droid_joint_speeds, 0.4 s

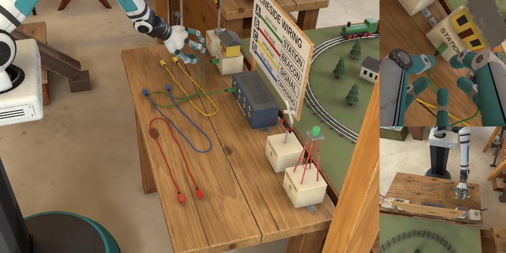R joints -32 51 98 55 -26 60, 714 298 103, 76 5 -64, 2 -100 -5, 44, tips 0 -30 147, 28 -9 146, 18 24 146, -18 25 147, -28 -9 147. Torso joints 753. Base. Camera 293 -1123 997, 20 73 -65, 96 -27 0

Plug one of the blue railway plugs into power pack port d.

[0.15, -0.28, 0.24, 0.12, 0.62, -0.85, 0.72, 0.000, 0.000, 0.000, 0.000, 0.000, 0.000, 0.000, 0.000, 0.000, 0.000, 0.000, 0.000, 0.000, 0.000, 0.000, 0.000, 0.000, 0.000, 0.000]
